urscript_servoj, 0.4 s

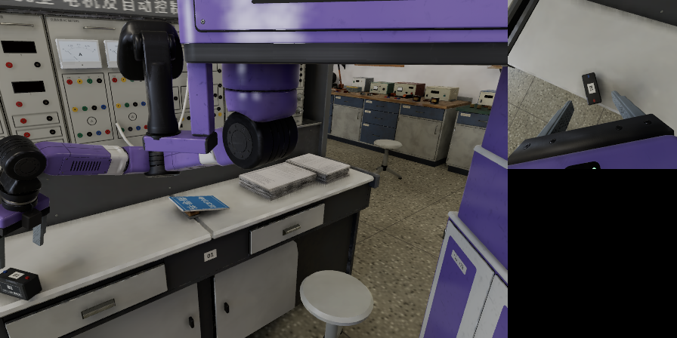R joints 36 69 -77 106 53 -101 -111, 882 88 135, 34 -5 -94, -16 -99 0, 85. Torso joints 397. Camera 222 627 582, 15 -93 -35, -99 -16 0
servoj([0.6226, 1.2047, -1.3519, 1.8480, 0.9220, -1.7585, -1.9295])
rq_move(58)
set_torso([0.397])

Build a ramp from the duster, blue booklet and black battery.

servoj([0.6255, 1.1782, -1.3831, 1.8064, 0.8860, -1.7063, -1.9645])
